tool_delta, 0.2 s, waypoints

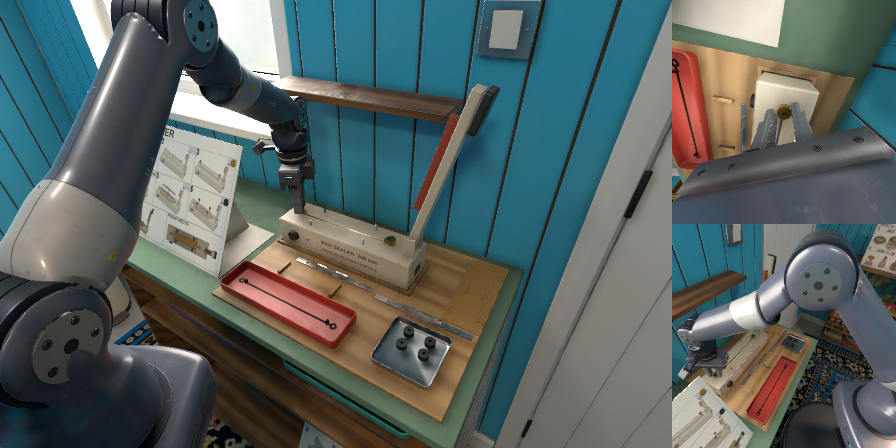R -116 497 767, 0 100 0, 10 0 99, 24. Base. Camera 600, -3 59 81, 100 6 0

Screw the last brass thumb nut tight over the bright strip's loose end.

R501500500500500444500 B500500500
